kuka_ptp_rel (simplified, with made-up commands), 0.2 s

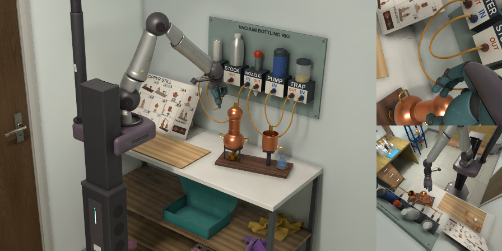R joints 42 23 10 109 -128 -37 62, 502 -174 329, 16 -18 -97, 77 64 1, 33, tips 15 22 124, 24 71 126, 6 71 125, -10 40 66, -22 39 59. Torso joints 845. Base. Camera -1631 -1690 1354, 72 57 -40, 63 -78 1

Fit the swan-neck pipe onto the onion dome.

PTP_REL {A1 -4.62, A2 -2.92, A3 1.81, A4 5.84, A5 4.49, A6 7.36, A7 3.39}
GRIP(33.7)
